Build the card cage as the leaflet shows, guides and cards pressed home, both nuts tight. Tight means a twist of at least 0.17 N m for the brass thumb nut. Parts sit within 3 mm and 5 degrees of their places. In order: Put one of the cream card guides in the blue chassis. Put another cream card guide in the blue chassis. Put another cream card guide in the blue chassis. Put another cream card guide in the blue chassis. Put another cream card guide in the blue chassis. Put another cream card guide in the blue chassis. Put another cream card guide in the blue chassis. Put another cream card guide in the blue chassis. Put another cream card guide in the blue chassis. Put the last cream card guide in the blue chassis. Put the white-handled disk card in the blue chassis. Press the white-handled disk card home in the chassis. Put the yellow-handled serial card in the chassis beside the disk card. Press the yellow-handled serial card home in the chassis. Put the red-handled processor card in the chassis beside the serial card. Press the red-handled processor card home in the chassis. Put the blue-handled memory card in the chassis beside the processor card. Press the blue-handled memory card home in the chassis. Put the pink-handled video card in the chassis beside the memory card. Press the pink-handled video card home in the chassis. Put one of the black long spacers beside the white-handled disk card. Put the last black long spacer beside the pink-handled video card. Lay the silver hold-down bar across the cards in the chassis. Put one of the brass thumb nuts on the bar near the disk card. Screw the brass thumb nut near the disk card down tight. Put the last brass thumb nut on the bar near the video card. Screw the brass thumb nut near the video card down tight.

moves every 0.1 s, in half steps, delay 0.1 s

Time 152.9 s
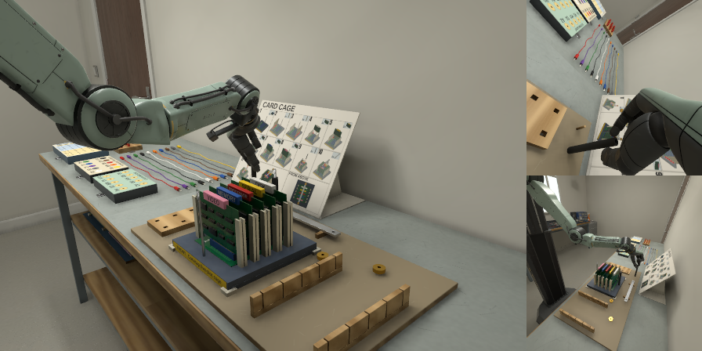C518 R490578514533592522463491593011t520535649i521578650m508552589r487548580e432525408

hold
Rt500505500i500495500
Rt500504500i500495500
Rt500504500i500495500
Rt500504500i501495500
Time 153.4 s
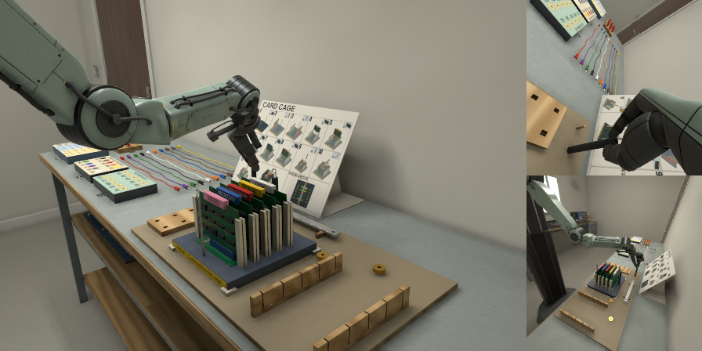C518 R490578514533592522463491593001t519541649i521571651m508552589r487548580e432525408

Rt501503499i501496499
Rt501509497i501491497m500500497r500500497
Rt502515495i502486495m500500496r500500496
R500498500i502486495
R500478500t502516495i503485495m500500496r500500497
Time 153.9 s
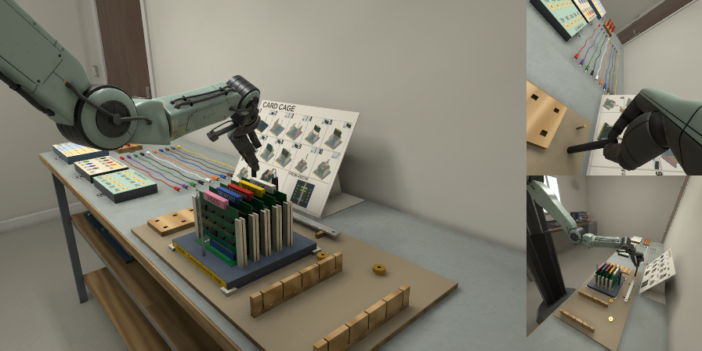C518 R490578514533592522463491593000t519542649i521569650m508553586r487548577e432525408

R500454500m500500496r500500497
R498438499m500500496r500500497
R498432493m500500496r500501497
R494422478m500500496r500501497
R488416459
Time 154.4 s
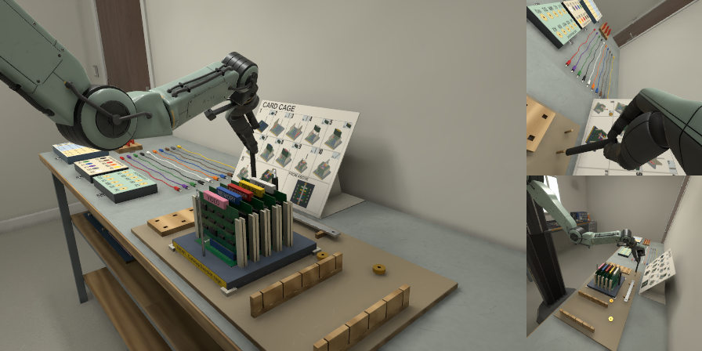C518 R489563513533592523463491592000t519543649i523569650m508553580r487549572e432525408

R480430433m500501497r500501497
R475448414
R472462404
R472468404t503516495m500500499r500501498
R472470404
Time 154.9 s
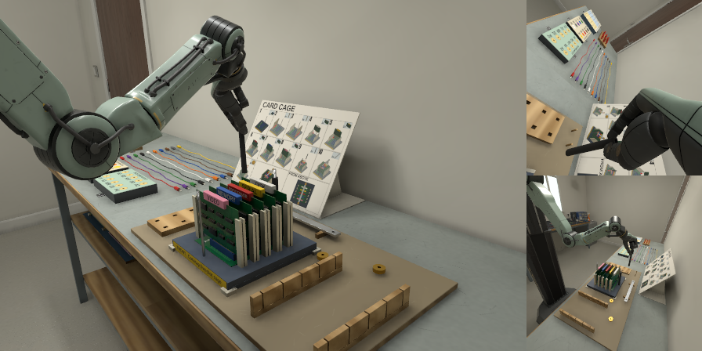C518 R482546489534591523463490592000t519543649i523569650m508554576r487551568e426535394

R470470403
R470468403
R470468403
R470468403
R473470402
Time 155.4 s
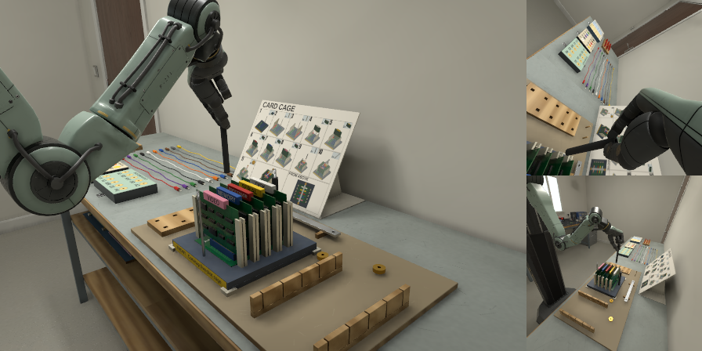C518 R474537462534591523463490592000t519543649i523569650m508554576r487551567e420542381

R473470402t504516495r500501500
R470470403
R470472403
R474480408
R482510437
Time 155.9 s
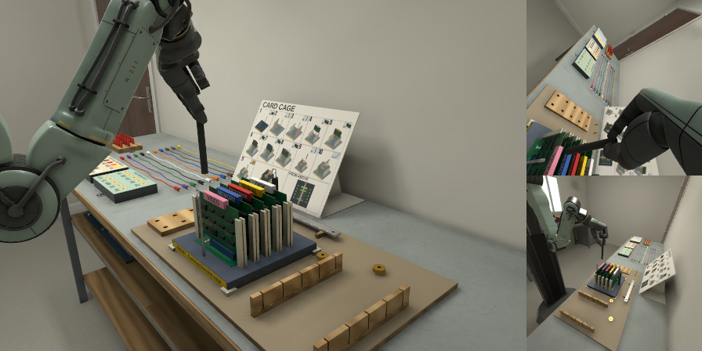C518 R466529435534591523463490592000t520543649i523569650m508554576r487552567e416545370

R490536467
R496530489
R498510499497500500500
hold
hold
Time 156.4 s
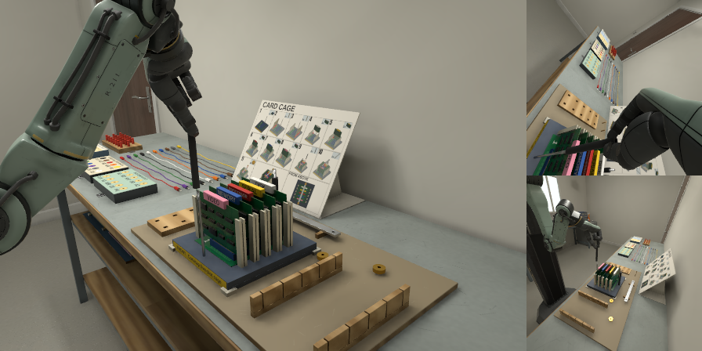C518 R464534431533592522463491593000t520543649i523569650m508554576r487552567e410547366

R504504498503500500500
R504508498506500499500
R501510498504500501500
R500510500
R500510500t504516495
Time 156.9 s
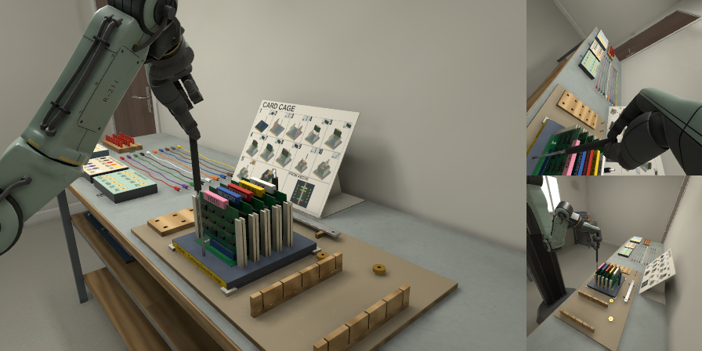C518 R465536431533591525463489592000t520543649i523569650m508554576r487552567e409547365

R500512500
R500514500
R500514500
R500508500
hold
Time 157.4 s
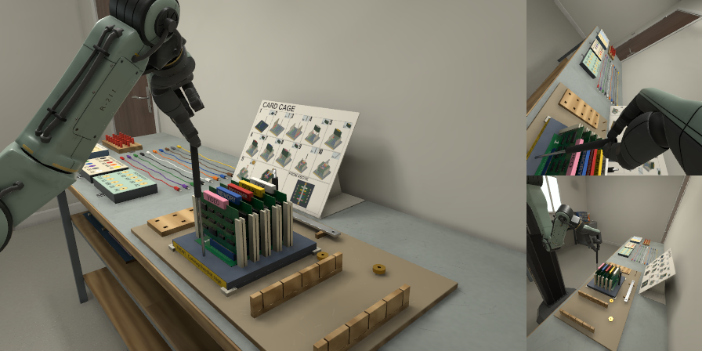C518 R465539431533591524463489592000t520543649i523569650m508554576r487552567e406548363

hold
R497514500500500497500
R496530502
R497542500500500497500
R500552500
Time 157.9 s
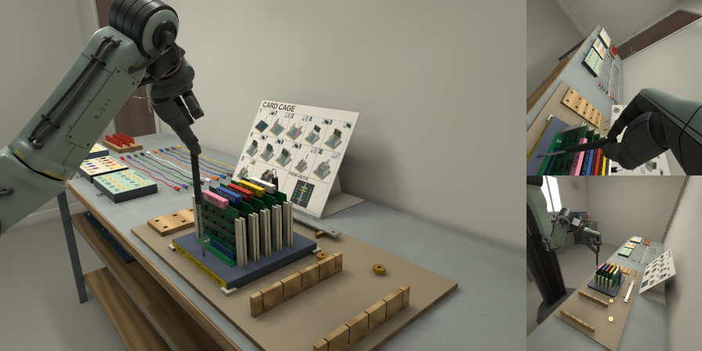C518 R465544431534591524463489592000t520543649i523569650m508554576r487552567e403548362

R500558500
R500562500
R500562500
R498560499
R498558499
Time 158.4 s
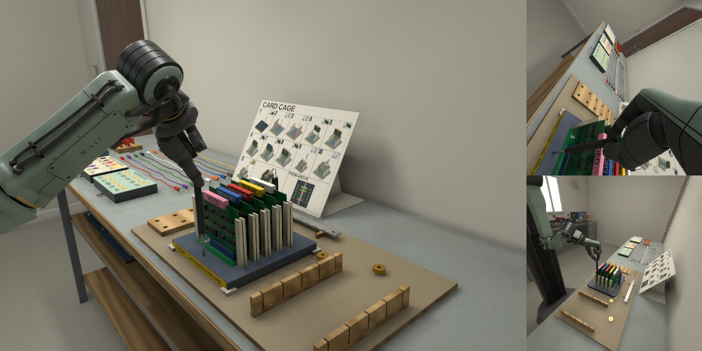C518 R465561431535591524463490592000t520543649i523569650m508554576r487552567e393549357

R500554500500500500500
R500542500
R500530500
R500516500
hold
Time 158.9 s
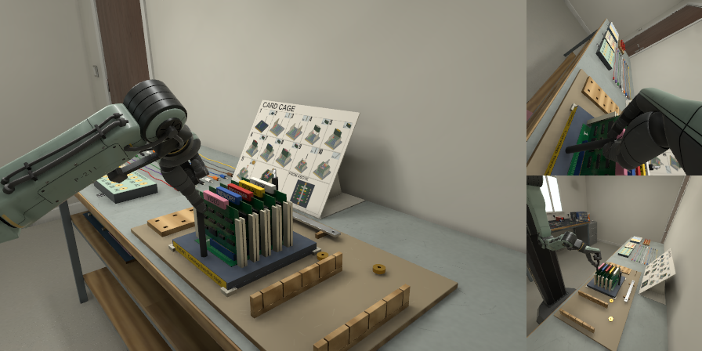C518 R465572431535591524463490592000t520543649i523569650m508554576r487552567e388549355

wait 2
Rt502508498i500492498
Rt500501500i500499500
Rt500499500i500501500
hold
Rt500499500i500501500
R500500500t501499500
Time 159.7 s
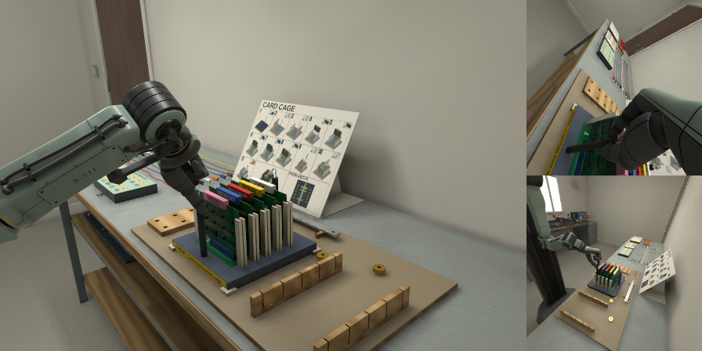C518 R465573431535591524463490592002t520541649i522571651m508554576r487552567e388549355

Rt501495500i500505500m500500501r500500501
Rt500491499i499508499m500500502r500498505
Ri498509499m500499508r500499506
Rt499495500m500499506r500499506
Rm500497506r500499506
